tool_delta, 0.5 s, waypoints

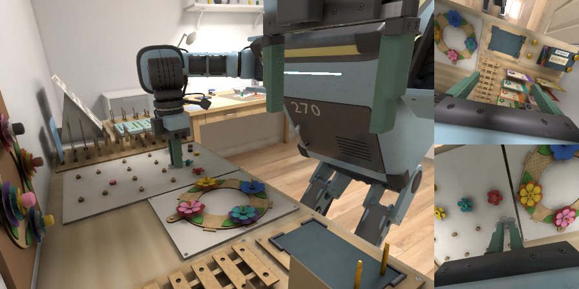R -115 241 588, 0 100 0, 47 0 -88, 13. L 98 58 258, 0 100 0, 55 0 -84, 110. Base. Camera 298, -2 33 94, 100 7 0

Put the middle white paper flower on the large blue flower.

R591602498501501523498 L500500501 B500500500
